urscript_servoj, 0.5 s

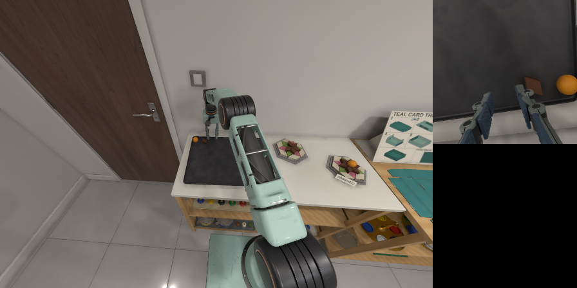R joints -18 66 1 50 -2 65 12, 670 207 71, 1 -1 -100, -12 99 -1, 38. Torso joints 438. Base. Camera 0 140 714, 68 4 -73, 6 -100 0
servoj([-0.3130, 1.1455, 0.0133, 0.8689, -0.0273, 1.1260, 0.2069])
rq_move(185)
set_torso([0.438])
set_base([0.000, 0.000, 0.0000])

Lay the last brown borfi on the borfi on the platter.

set_base([0.000, 0.050, 0.0011])
